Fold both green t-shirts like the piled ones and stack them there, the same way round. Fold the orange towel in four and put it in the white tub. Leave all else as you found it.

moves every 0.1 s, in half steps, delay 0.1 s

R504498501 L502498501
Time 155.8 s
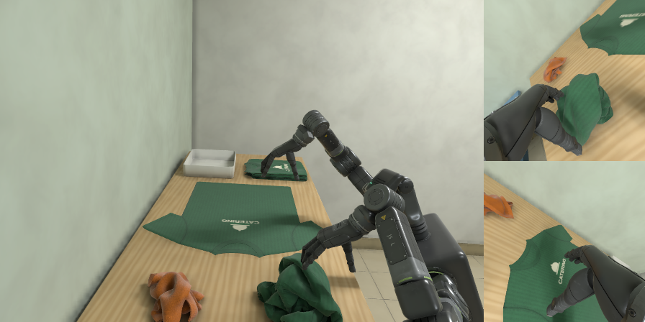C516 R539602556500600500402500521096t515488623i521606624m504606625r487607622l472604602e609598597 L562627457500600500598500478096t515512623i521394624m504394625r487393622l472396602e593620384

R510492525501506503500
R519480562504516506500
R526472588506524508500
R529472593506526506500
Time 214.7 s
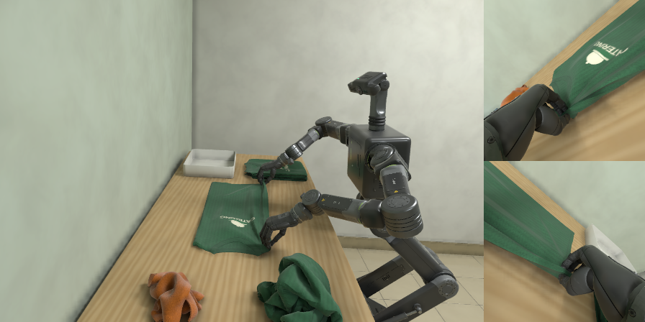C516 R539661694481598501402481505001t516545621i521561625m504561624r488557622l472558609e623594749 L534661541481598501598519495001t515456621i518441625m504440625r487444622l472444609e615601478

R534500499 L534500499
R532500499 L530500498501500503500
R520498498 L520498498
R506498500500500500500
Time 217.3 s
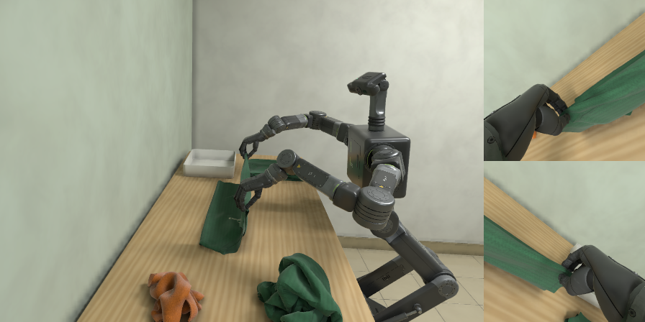C516 R512626695483598501402482504001t516545621i521561625m504561624r488557622l472558609e607584744 L508626543482598500598518495001t515456621i518441625m504440625r487444622l472444609e595599486

R446446504 L444446504
R444444504 L444446504
R444446504 L444444504
R444446502 L444444502
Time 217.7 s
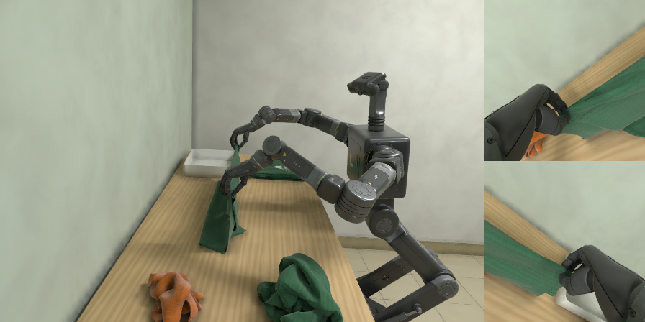C516 R500614696483599501402483504001t516545621i521561625m504561624r488557622l472558609e598579739 L496615543483598501598517495001t515456621i518441625m504440625r487444622l472444609e585597492

R444446502e458472464 L444446502e475490523
R446448502 L446448502e459470539
R452458504499502502500 L451460502
R459472503499502504500 L459470503499500504500
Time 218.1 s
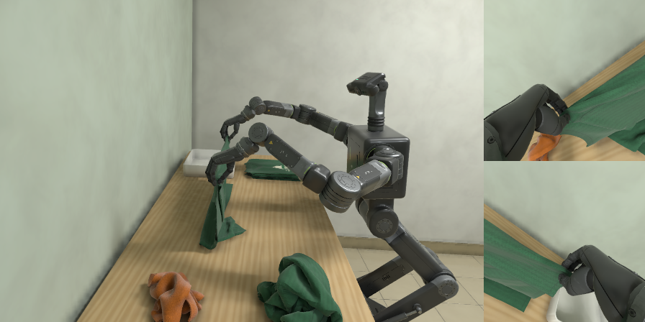C516 R488604697483599501402483504001t516545621i521561625m504561624r488557622l472558609e590574731 L484604544482598501598518495001t515456621i518441625m504440625r487444622l472444609e575592500

R463484502501500504500 L463484502
R463482502501500504500 L463480502501500504500
R463480502501500504500 L464480500501498504500
R465484503501500504500 L466484501501498504500
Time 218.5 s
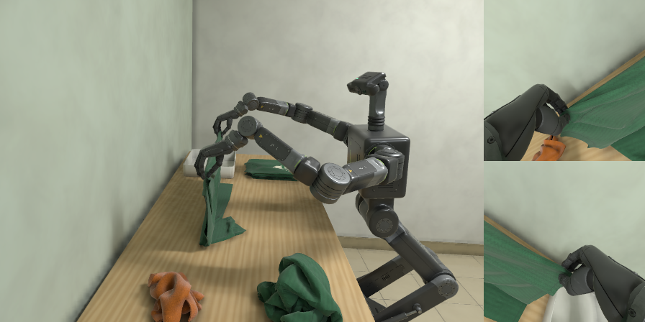C516 R479599697481598501402481505001t516545621i521561625m504561624r488557622l472558609e584572726 L475599544481598501598519495001t515456621i518441625m504440625r487444622l472444609e570589507

R470492502501500504500 L468494501501500504500
R471502503501500504500 L470502502501500504500
R472508501501500504500 L472508501499500504500
R474510502501500504500 L474508502499500504500
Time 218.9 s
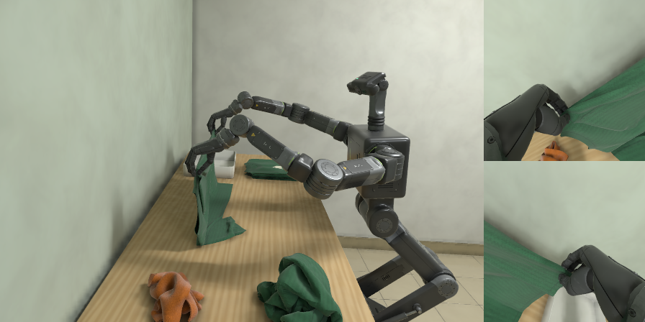C516 R471598698479598501402479505001t516545621i521562625m504561624r488557622l472558609e579572721 L467598545479598501598521495001t515456621i518441625m504440625r487444622l472444609e566588512

R474508502 L474508502501500504500
R476508502501502504500 L476508502501500504500
R485504499 L487504500t505471484
hold
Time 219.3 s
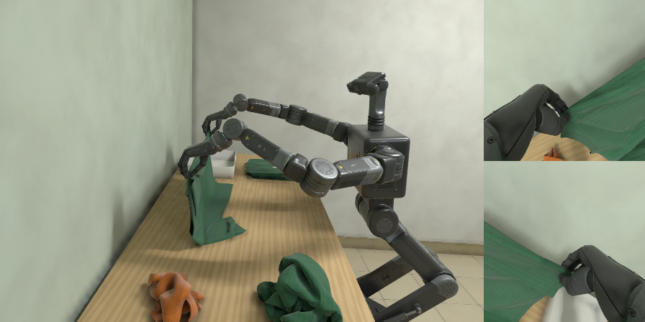C516 R465600698476597501403476505001t516545621i521562625m504561624r488557622l472558609e575574717 L461601545476597501597524495001t515456621i518441625m504440625r487444622l472444609e564589516

L503496499
hold
Lm501511495r501502500
hold
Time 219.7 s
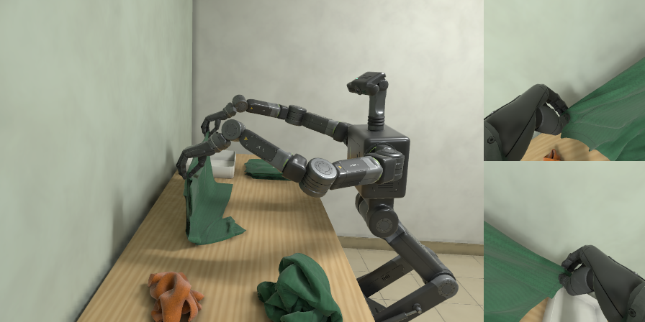C516 R464601698476597502403475505001t516545621i521562625m504561624r488557622l472558609e575574716 L460601545476597501597524495001t515456622i518440625m504440625r487444622l472444609e564589516

hold
L504496501
hold
hold
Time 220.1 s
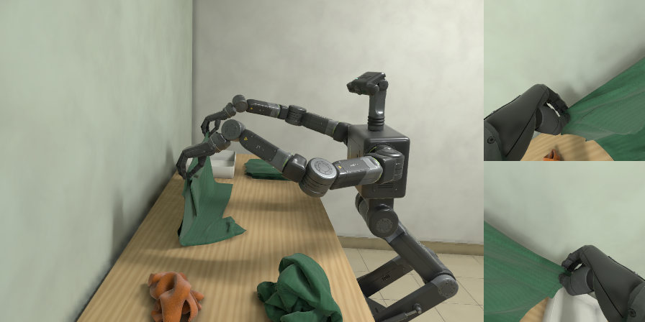C516 R464601698476597502403475505001t516545621i521562625m504561624r488557622l472558609e575574716 L460601545476597501597524495001t515456622i518440625m504440625r488445622l472444609e564589516

hold
hold
hold
hold
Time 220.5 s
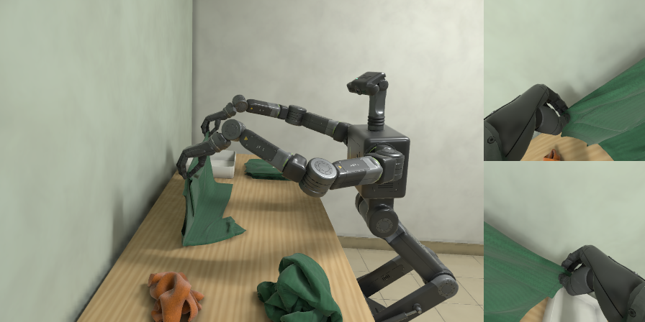C516 R464601698476597502403475505001t516545621i521562625m504561624r488557622l472558609e575574716 L460601545476597501597524495001t515456622i518440625m504440625r488445622l472444609e564589516

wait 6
R523502500499498497500 L522502499
R545506499 L540506499499500497500
R556508498499500497500 L550510496
R556508498 L549508498501500496500
